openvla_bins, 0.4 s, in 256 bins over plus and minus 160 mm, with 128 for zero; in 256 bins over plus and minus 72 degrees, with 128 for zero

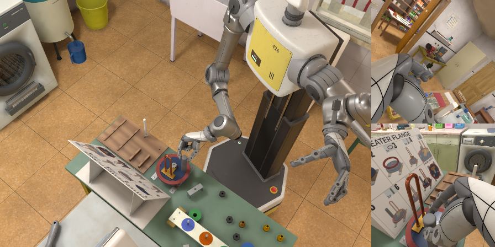R -3 150 1589, -29 89 36, -89 -39 24, 8, tips 16 33 133, 24 66 135, 7 47 74, -11 44 65. L 324 146 930, -81 57 -14, -57 -72 40, 104, tips 9 10 133, 25 -112 135, 6 -113 135, -11 -113 131. Base. Camera 2363, 3 -55 -83

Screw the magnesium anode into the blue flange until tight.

129 128 128 128 135 138 0 129 128 128 127 129 128 128 128 126 128 129 126 127 128 128 128 128 128 255 128 128 128 128 128 128 128 128 128 128 128 128 128 128 128
